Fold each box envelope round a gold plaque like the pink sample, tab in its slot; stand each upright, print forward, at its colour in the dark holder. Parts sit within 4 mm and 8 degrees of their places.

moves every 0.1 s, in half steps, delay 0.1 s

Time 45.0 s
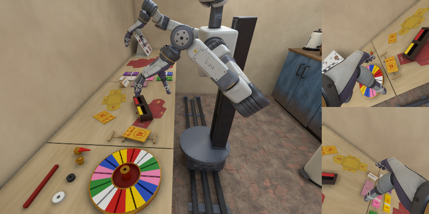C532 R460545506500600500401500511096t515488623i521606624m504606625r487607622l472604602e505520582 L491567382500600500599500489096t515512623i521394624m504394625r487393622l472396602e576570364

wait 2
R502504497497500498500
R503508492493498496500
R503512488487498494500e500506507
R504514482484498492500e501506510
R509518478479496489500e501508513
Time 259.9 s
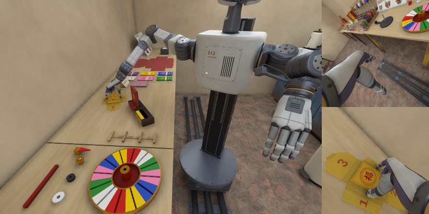C532 R413627485495600492402494481056t516499625i515596626m506545562r490543556l478542551e489535544 L578584327500600500559500581096t515512623i521396625m504394625r488393621l472397603e672557336

Rt500494499
Rt500494499
Rt500495499
R501504503t500495499
R501502503
R502496501
R502488501t500498500
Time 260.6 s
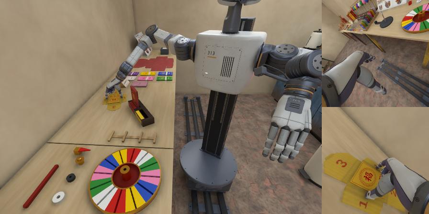C532 R414627486495600492402494481063t516493624i515596626m506545562r490543556l478542551e489535544 L577584328500600500559500581096t515512623i521396625m504394625r488393621l472397603e672557336

R500474500m500500501r500500501
R500468500t500502501i500501500m500499505r500499502l500498504
R500476500t500503501i500502500m500499506r500498506l500499503
Ri500502500m500500506r500499504l500498506
Rm500500506
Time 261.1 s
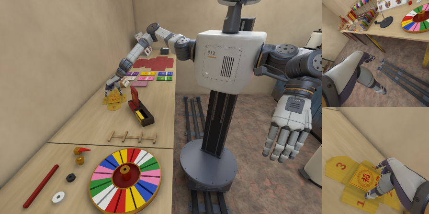C532 R414621486495600492402493481062t516493624i515598626m506544567r490541560l478540554e491533545 L578583327500600500559500581096t515512623i521396625m504394625r488393621l472397603e672557336

Ri500501500m500500505r500498503l501499504
Rm500499504r500498504
R501498503500492500500t499504500i500496500m500499503r500499505l501500502
R500494507498478499500i500497500
R503490511498470499500i500497500l500500501
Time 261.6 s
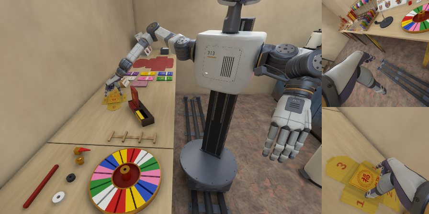C532 R414621486495600492403493477059t515496625i515596626m506543574r490539565l479539559e491532544 L578583328500600500559500581096t515512623i521396625m504394625r488393621l472397603e672557336

R503490511498466499500t500502500i500499500e486436473
R501488510500470500500t500499500i500501500e473420453
R497488512499476502500t500508501i500492501m500500499r500500499l500500499e461412431
R499494506499482502500t501523501i501478501m500500497r500500497l500500497e451418420
R505498503498482499500t502536498i502465498l501500497e457442429
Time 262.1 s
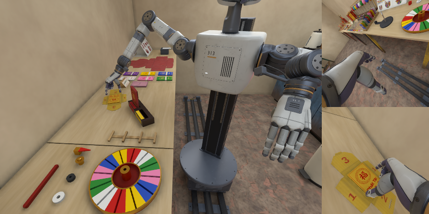C532 R414618489497599490411493454051t515501625i515592626m506543574r490540566l479539559e486515535 L578583328500600500559500581096t515512623i521396625m504394625r488393621l472397603e672557336

R502498504498484499500t500494499i500507499m500500499r500500499l501500500
R506496506499480497500m500500502r500500502l500500502
R506494509499472497500i499524499
R509494513498466499500
R510492511497464498500
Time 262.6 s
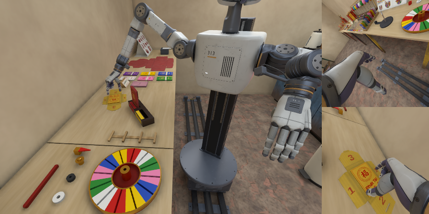C532 R416617490501599489424493435053t515501625i515593626m506543574r490540566l479539559e476504518 L578584327500600500559500581096t515512623i521396625m504394625r488393621l472397603e672557336

R510492514498464496500
R510492514498462496500
R511494512498462496500
R513496510498462496500
R511496512499462494500
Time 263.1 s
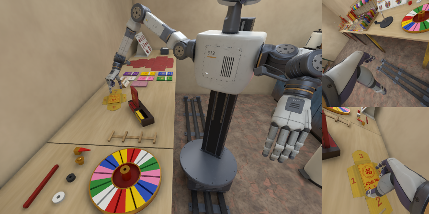C532 R419615493507599488449493414054t515499625i515594625m506543574r490540566l478539559e472505514 L578583328500600500559500581096t515512623i521396625m504394625r488393621l472397603e672557336

R511496512500462496500
R510494511500464496500
R513496510499464494500
R513496510499464494500
R511496512499462494500
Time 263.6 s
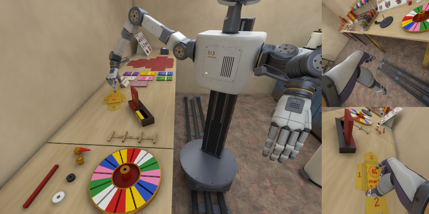C532 R422614496515599491479494402054t515499625i515594625m506543574r490540566l478539559e469509512 L578583328500600500559500581096t515512623i521396625m504394625r488393621l472397603e672557336

R511498512500462496500
R511498509500462496500
R511498509500464496500
R511500509501464494500
R509500508501464494500
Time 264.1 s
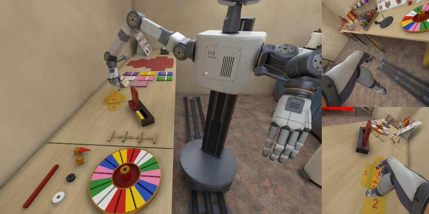C532 R425613499521598498512495401054t515499625i515594625m506543574r490540566l478539559e465513511 L578583328500600500559500581096t515512623i521396625m504394625r488393621l472397603e672557336

R509500508501464494500
R509502508501462494500
R506502509503462495500
R505502508503462495500
R505502508504464493500e485516483
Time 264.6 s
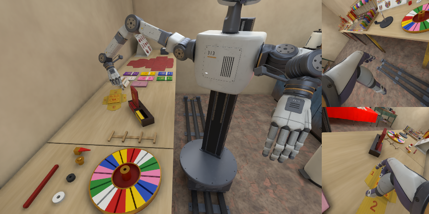C532 R427614502524597507543496410054t515499625i515594625m506543574r490540566l478539559e462518510 L578583328500600500559500581096t515512623i521396625m504394625r488393621l472397603e672557336

R505502508504464493500
R503504507505462496500
R502506504505462496500
R500506504505462496500
R497506505506464494500
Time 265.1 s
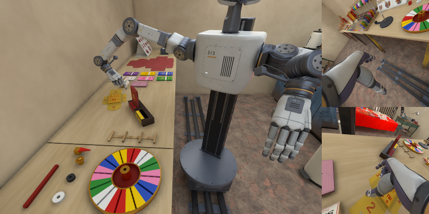C532 R428614503525595518567497426054t515499625i515594625m506543574r490540566l478539559e459521506 L578584328500600500559500581096t515512623i521396625m504394625r488393621l472397603e672557336

R495506504506464494500
R494506506507462497500
R492508505507462497500
R489508503508462498500
R486510503508464498500
